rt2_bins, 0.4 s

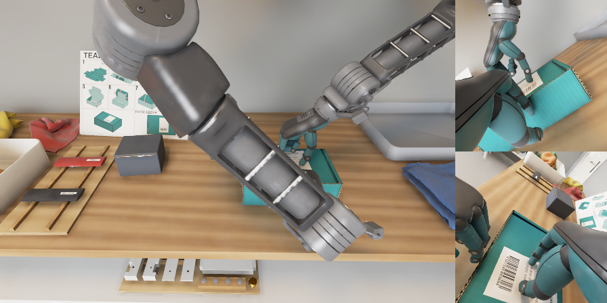R -68 -40 87, 0 0 -100, 52 86 0, 16, tips 15 26 124, 14 70 126, 7 44 74, -10 40 66. L -159 0 49, 41 -20 -89, -80 39 -46, 11, tips 15 -28 124, 15 -65 125, 7 -43 74, -10 -40 66. Base. Camera -486 324 471, 76 -33 -55, -41 -91 -1

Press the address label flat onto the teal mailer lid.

0 114 134 127 128 128 128 211 128 128 128 129 127 127 128 128 128 128 128 128 128 128 128 128 128 128 222 128 128 128 127 127 128 128 128 128 128 128 128 128 128 128
